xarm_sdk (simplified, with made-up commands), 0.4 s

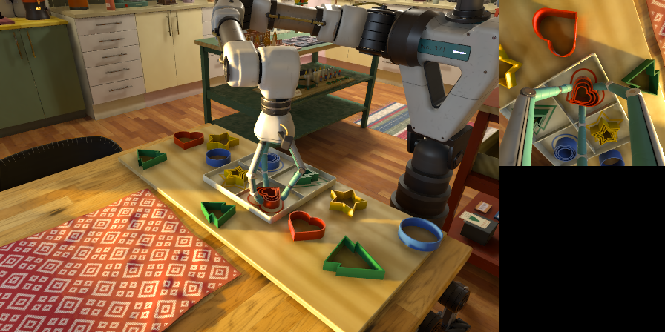R 499 -119 37, 1 0 -100, 60 -80 1, 46, tips 0 -28 199, 27 16 200, -25 15 199. Base. Camera 946 400 503, -52 -70 -50, -80 59 1
arm.set_servo_cartesian([499.0, -119.0, 36.8, 179.3, -0.5, 37.0])
arm.set_gripper_position(226)
arm.move_thumb(0.0, -28.1, 199.3)
arm.move_index(27.0, 15.6, 199.9)
arm.move_middle(-25.4, 15.3, 199.4)
base.move(0.0, 0.0, 0.0)

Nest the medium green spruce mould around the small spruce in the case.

arm.set_servo_cartesian([501.1, -119.1, 58.1, 179.3, -0.4, 36.8])
arm.set_gripper_position(333)
arm.move_thumb(0.0, -40.6, 199.4)
arm.move_index(36.5, 20.8, 199.9)
arm.move_middle(-35.1, 20.6, 199.5)
